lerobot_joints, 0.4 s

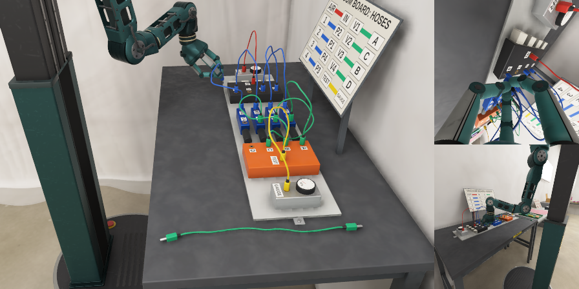R joints -50 4 104 -5 -107 60, 393 210 98, 68 -17 -71, 70 -13 70, 1, tips 0 0 145, 12 7 151, -11 6 151. Torso joints 791. Base. Camera 286 -1088 647, 7 84 -54, 100 -8 0
{"j1.pos": -49.5, "j2.pos": 3.6, "j3.pos": 103.5, "j4.pos": -5.3, "j5.pos": -106.6, "j6.pos": 60.0, "grip.pos": 1, "thumb_x.pos": 0.0, "thumb_y.pos": 0.1, "thumb_z.pos": 145.5, "index_x.pos": 11.9, "index_y.pos": 6.9, "index_z.pos": 150.8, "middle_x.pos": -10.9, "middle_y.pos": 6.3, "middle_z.pos": 151.0, "t1.pos": 791.2, "forward.pos": 0.0, "left.pos": 0.0, "turn_left.pos": 0.0}

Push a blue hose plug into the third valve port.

{"j1.pos": -38.4, "j2.pos": 22.2, "j3.pos": 81.6, "j4.pos": 1.8, "j5.pos": -105.6, "j6.pos": 78.6, "grip.pos": 17, "thumb_x.pos": 0.0, "thumb_y.pos": 5.0, "thumb_z.pos": 142.7, "index_x.pos": -26.1, "index_y.pos": -9.1, "index_z.pos": 115.8, "middle_x.pos": 27.1, "middle_y.pos": -9.7, "middle_z.pos": 116.0, "t1.pos": 791.2, "forward.pos": 0.0, "left.pos": 0.0, "turn_left.pos": 0.0}
